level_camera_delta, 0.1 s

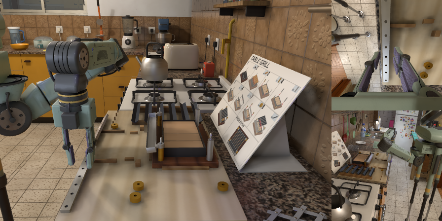R -205 336 588, 0 100 5, 100 0 3, 35. Base. Camera 401, 0 34 94, 100 -1 0

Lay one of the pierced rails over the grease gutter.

R499510500500500500500 B500500500
